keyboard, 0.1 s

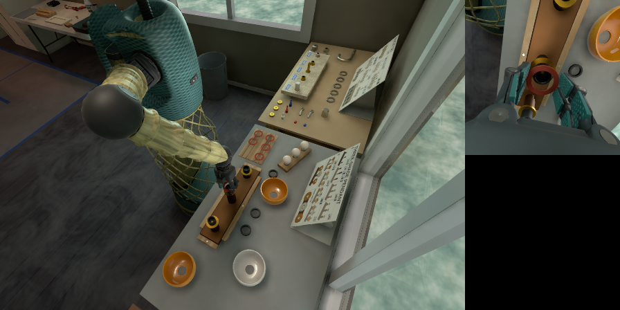R -112 954 543, 1 100 -1, 88 -1 -48, 54. Base. Camera 1144, -8 80 60, 100 10 0

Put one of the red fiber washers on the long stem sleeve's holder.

> f2 x10
